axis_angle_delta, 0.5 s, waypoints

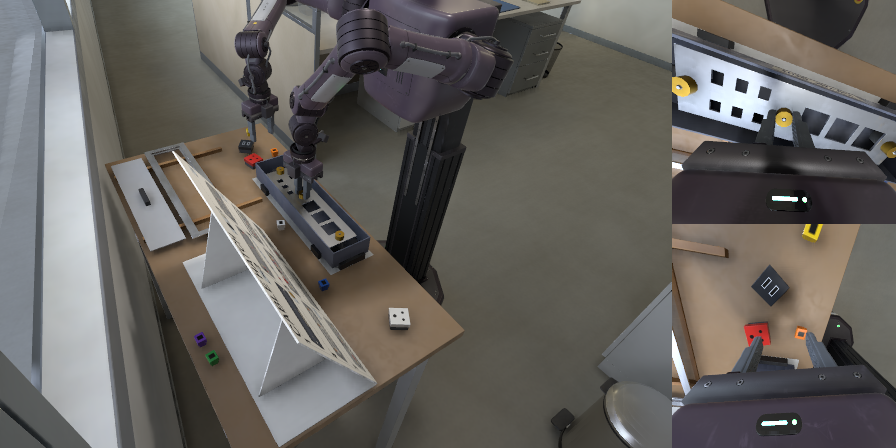R 347 -333 93, 0 -1 -100, -97 -24 0, 62. L 363 -42 60, 0 0 -100, -25 97 0, 23. Base. Camera 841 774 830, -43 -58 -69, -83 55 6

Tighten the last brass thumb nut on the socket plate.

right position: 0.1 0.0 0.0
left position: 0.1 0.0 -0.2; rotation: 0.19 0.13 0.97 0.4; gripper: 3.8
base: 0.0 0.0 0.0
